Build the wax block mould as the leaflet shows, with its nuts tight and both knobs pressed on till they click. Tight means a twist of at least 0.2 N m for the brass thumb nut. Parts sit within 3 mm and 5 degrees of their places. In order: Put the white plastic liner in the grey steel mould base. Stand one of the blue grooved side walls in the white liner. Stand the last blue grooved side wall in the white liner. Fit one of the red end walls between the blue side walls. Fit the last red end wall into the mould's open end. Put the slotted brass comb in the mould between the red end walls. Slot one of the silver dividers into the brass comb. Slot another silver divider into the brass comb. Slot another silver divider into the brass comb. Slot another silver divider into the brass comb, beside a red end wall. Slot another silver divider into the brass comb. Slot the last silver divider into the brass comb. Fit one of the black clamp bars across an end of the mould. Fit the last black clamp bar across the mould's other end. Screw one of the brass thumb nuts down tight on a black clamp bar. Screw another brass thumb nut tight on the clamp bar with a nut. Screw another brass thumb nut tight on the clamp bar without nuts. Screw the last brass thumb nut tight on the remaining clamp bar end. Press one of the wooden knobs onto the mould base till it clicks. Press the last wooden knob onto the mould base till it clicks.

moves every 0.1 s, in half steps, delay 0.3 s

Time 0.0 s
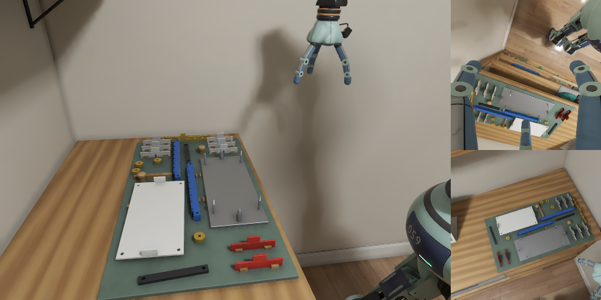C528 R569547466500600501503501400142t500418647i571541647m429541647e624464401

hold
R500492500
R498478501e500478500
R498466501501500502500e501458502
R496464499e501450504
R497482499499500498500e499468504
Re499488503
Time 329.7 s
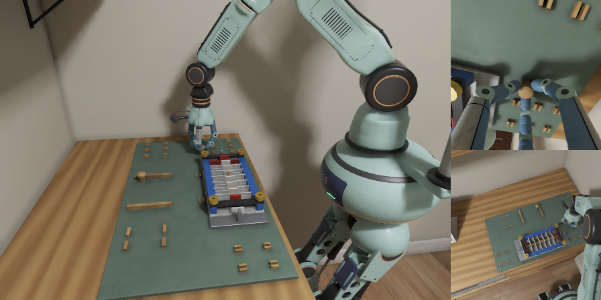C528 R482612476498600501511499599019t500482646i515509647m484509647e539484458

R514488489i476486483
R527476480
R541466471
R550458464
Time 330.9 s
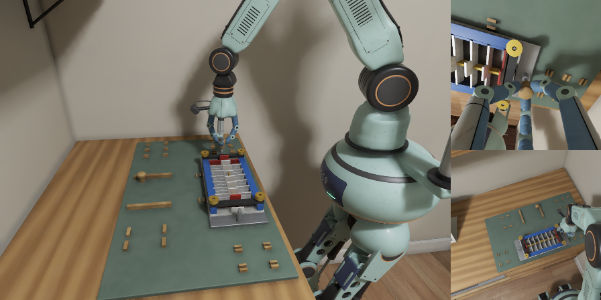C528 R500599463498600501511499599018t500483646i515508646m485508646e554469450

hold
R498502502
R498506502
R498508502
R500508500
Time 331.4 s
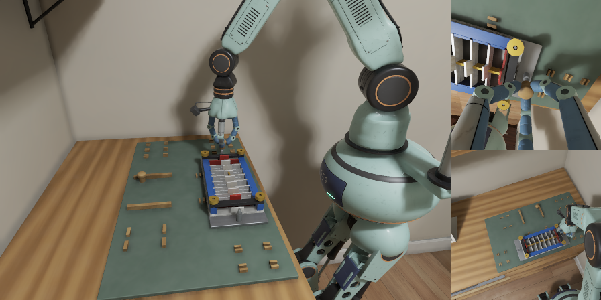C528 R500600463499600501511499599018t500483646i515508646m485508646e554470450

R500508500
R500508500
R500508500
R500510500
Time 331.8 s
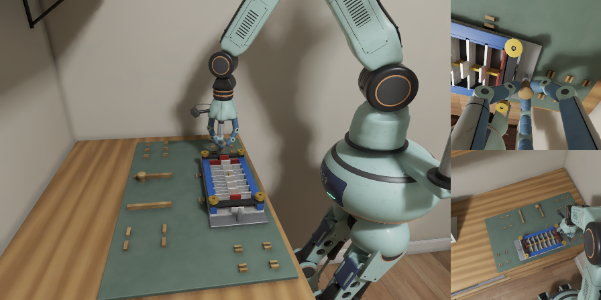C528 R499602463499600501511499599018t500483646i515508646m485508646e553471451

R500510500
hold
hold
hold
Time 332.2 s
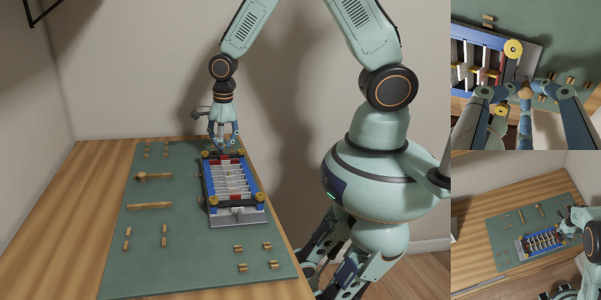C528 R499604463499600501511499599018t500483646i515508646m485508646e551472451

R500502502t500521488i474486482m527484480
R500506502
R500510500
R502512500
R502516500
R500500500
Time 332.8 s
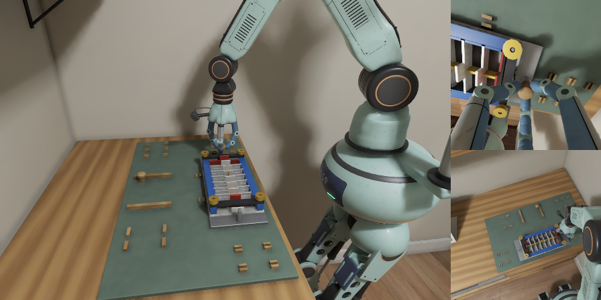C528 R499604463499600501511499599018t500483646i515508646m485508646e551472451

Ri473485481
hold
hold
hold
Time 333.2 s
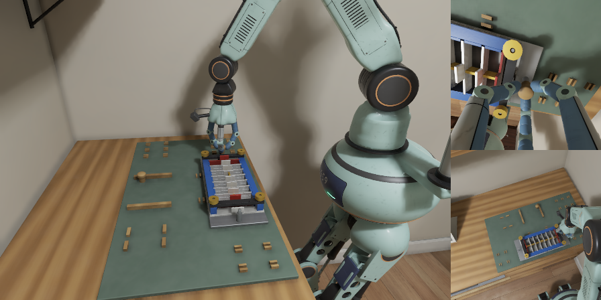C528 R499605463499600501511499599018t500483646i515508646m485508646e551472451

hold
hold
R502498502
R502496502
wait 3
R500500500
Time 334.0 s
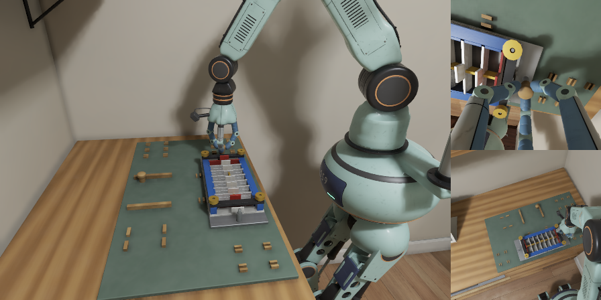C528 R499604463499600501511499599018t500483646i515508646m485508646e551472451

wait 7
Rt500516492i480489488m520489488
R500496500t500505498i494497497m506496497
R502494502t500499500i501501500m499500500
Rt500497500i503501500m497501500
Rt500495500i504502500m496503500
Rt500495500i505503500m495503500
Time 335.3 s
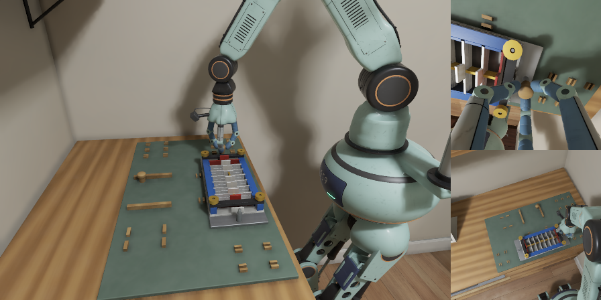C528 R499604463499600501511499599021t500482646i516509646m484509646e551472451

Rt500496500
hold
Rm499501500
hold
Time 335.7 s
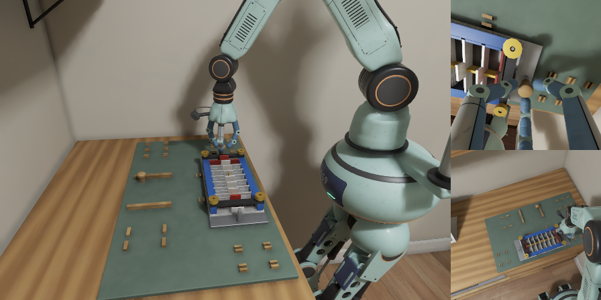C528 R499604463499600501511499599030t500476646i520511646m480511646e551471451

R500496500
R500482500
R495470497t500499500i501501500m499501500
R477472486
R454482474
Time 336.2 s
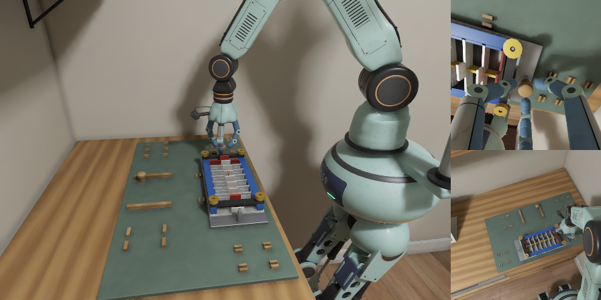C528 R499603463499600501511499599034t500475646i522512646m478512646e551471451

R431492463
R418498455
R413502450
R408502447
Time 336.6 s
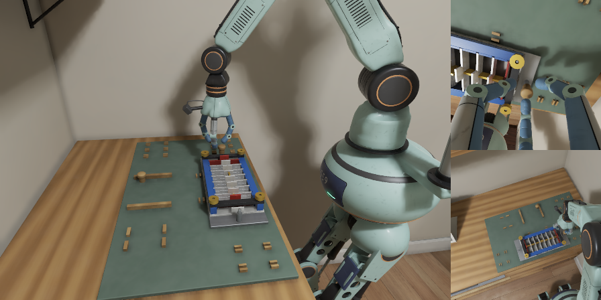C528 R490597458499600501511499599036t500474646i523513646m477513646e550472448

R406502447
R406502447
R408502449
R410502449
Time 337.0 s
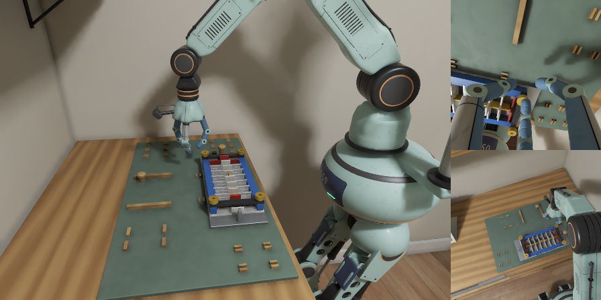C528 R473598448499600501511499599036t500474646i523513646m477513646e542479445

R413506452
R424514458
R445524470
R466530482
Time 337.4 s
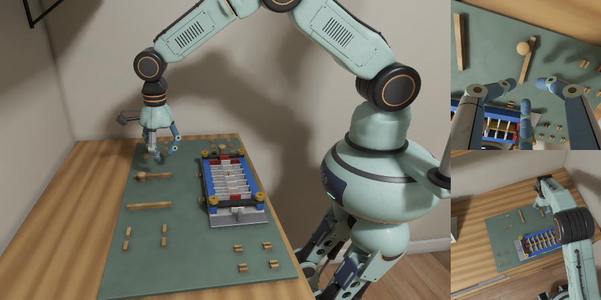C528 R453598437500600501511499599036t500474646i523513646m477513646e531492440

R484526493
R496516499
R500506500
hold
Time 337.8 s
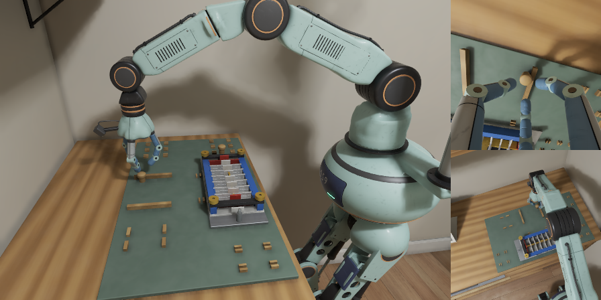C528 R442604431499600501511499599036t500474646i523513646m477513646e522507436

hold
R500502500
R500512500
R500522500
R498526500
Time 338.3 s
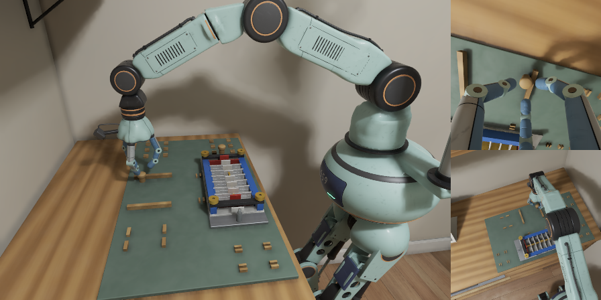C528 R442605431499600501511499599036t500474646i523513646m477513646e522507436

R498524500
R500516500
R500508500t500504500i496498500m504498500
R500504500
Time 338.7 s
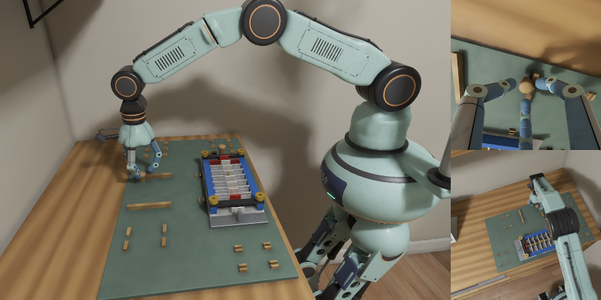C528 R442609431499600501511500599036t500474646i523513646m477513646e521510436

Rt500504500m504498500
Rt500504500i496498500m504498500
Rt500504500i496498500m504498500
Rt500504500i496498500m504498500
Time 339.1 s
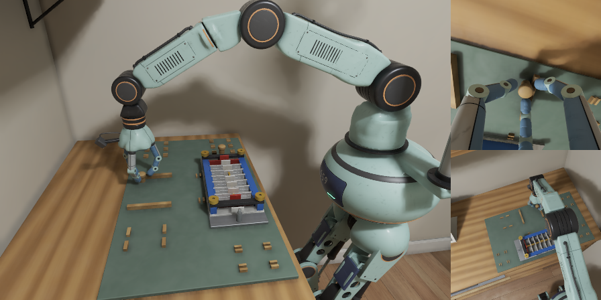C528 R442611431499600501511500599029t500478646i520511646m480511646e521511436

Rt500504500i496498500m504497500
Rt500499500i500499500m501499500
Rt500507497i490494495m510494495
Rt500515492i481489488m520488487
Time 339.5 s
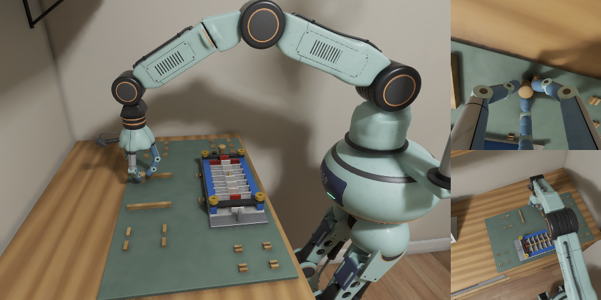C528 R442611431499600501511500599022t500481646i516510646m483510647e521511436

R500498500t500521489i475486483m526485482
R502482500t500518490i478488486m522487485
R504464497t500514493i483491490m517490489
R511452494
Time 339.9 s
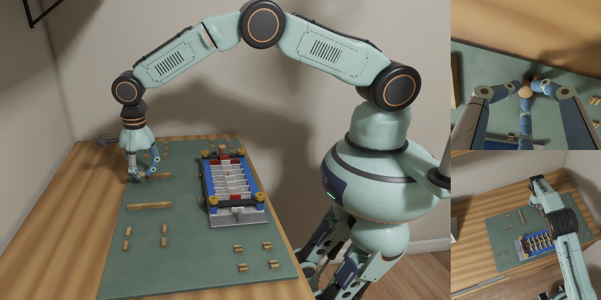C528 R442611431499600501511500599018t500483646i515508646m485509646e521511436

R522448485
R540454476
R558464464
R576476452
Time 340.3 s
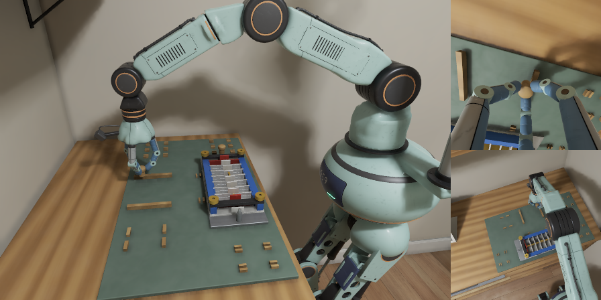C528 R443604431498600501511500599018t500483646i515508646m485509646e523506436

R591488443t500514493i482490490m519488489
R598496440t500516491i479489487m521487486
R598500440t500518490i477488485m523486484
R596500440t500519489i476487484m524485483
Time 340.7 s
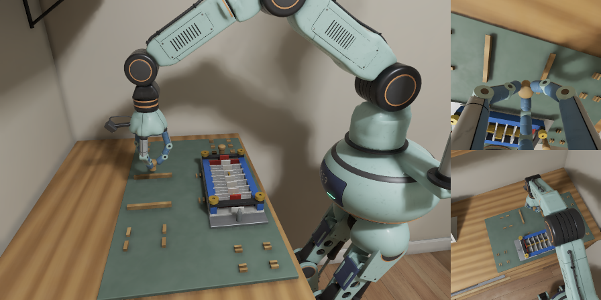C528 R457596421498600501511500599018t500483646i515508646m485509646e535488431

R598500440t500519490
R598500440
R598500440
R596500440
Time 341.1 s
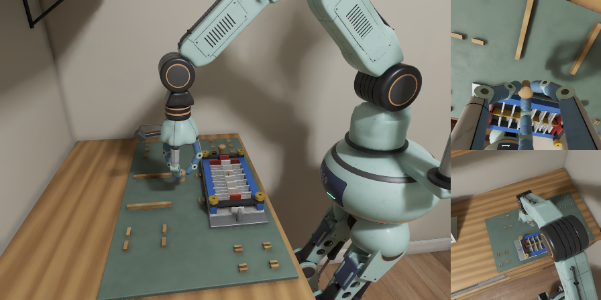C528 R476596409498600501511500599017t500484645i514508645m485509646e543480427

R591502443
R573508455
R555512467
R531514482t500516491i479488487m522487486
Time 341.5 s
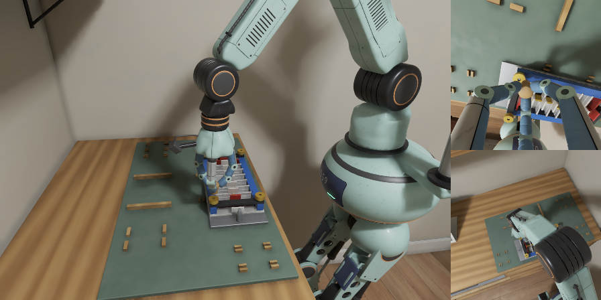C528 R498596396498600501511500599017t500484645i514508645m485509646e555472422

R513514491t500513494i483491491m517489490
R504508497500500498500
R500502500
Ri483491490
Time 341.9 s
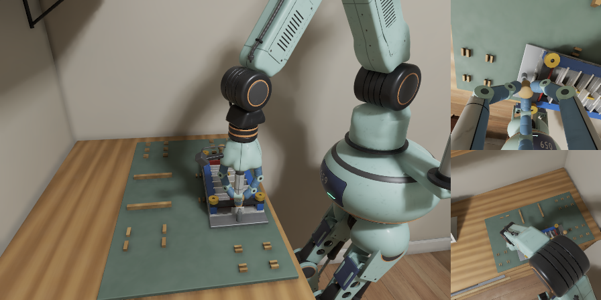C528 R510598388498600500511500599017t500484645i514508646m485509646e559470418

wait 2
R498502500
R498504500
R498504500
R500506500
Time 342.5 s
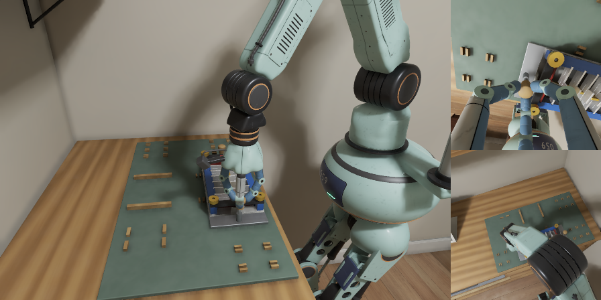C528 R511600388499600500511500599018t500483646i514508646m485509646e558470418

R500508500
R500508500
R500508500
R500510500
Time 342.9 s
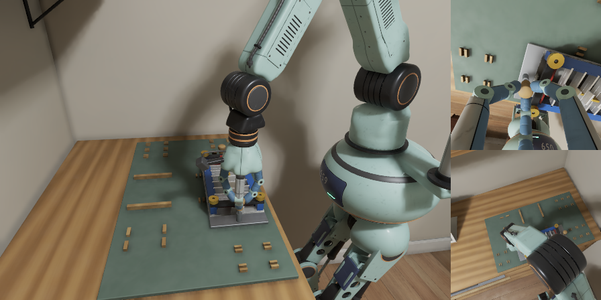C528 R510601388499600500511500599018t500483646i514508646m485509646e558471417

R500508500
hold
hold
Rt500514493i483490490m518489489
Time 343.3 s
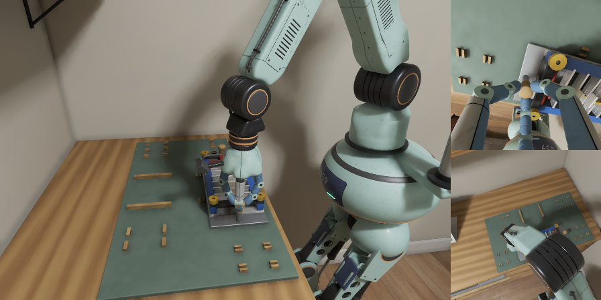C528 R510603388499600500511500599018t500483646i514508646m485509646e557472417

R500504500t500515492i482490489m519489488
R500508500
R500510500
R500512500t500517491i479488487m522487486
R500514500t500519490i477487485m524485484
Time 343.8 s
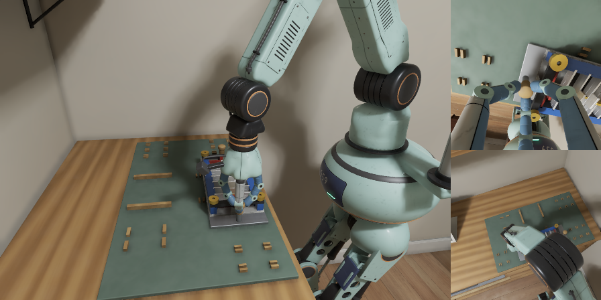C528 R510603388499600500511500599018t500483646i514508646m485509646e556472416

Rt500521488i474486482m527484481
R500500500
hold
hold
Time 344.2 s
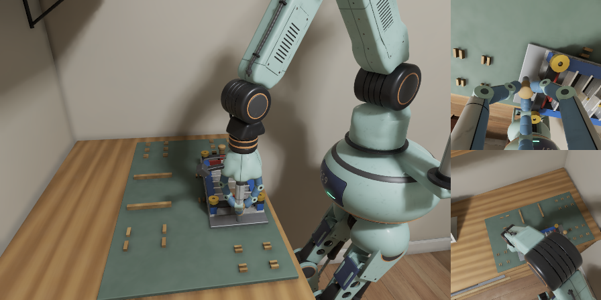C528 R510604388499600500511500599017t500484645i514508645m485509646e556473416

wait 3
R500498500
R500496500
Rt500516492i481489488m520487487
Ri479489487m521487486
Rt500519490i477487485m524485484
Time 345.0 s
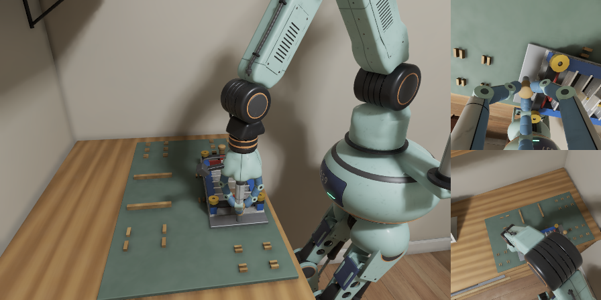C528 R510604388499600500511500599017t500484645i514508645m485509646e556472416

R500496500t500521488i474486482m527484481
hold
hold
R500500500
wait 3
R500498500t500513493i484491490m517490490
R500496500t500502499i497498499m503498499
Rt500498500i501501500m499501500
R500496500t500497500i503502500m497502500
Rt500495500i505503500m496502500
Rt500494500i505503500m495502500
Rm497502500
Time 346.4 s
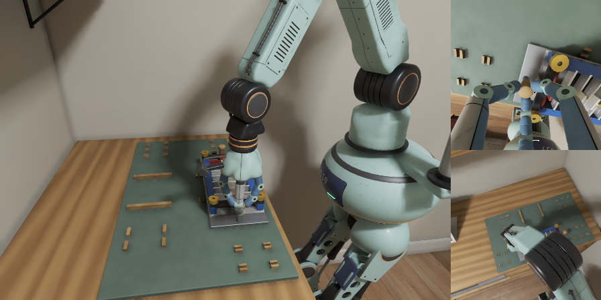C528 R510603388499600500511500599021t500481646i516509646m483510646e556472416

Rt500498500
Rt500499501i501501501
hold
R500494500
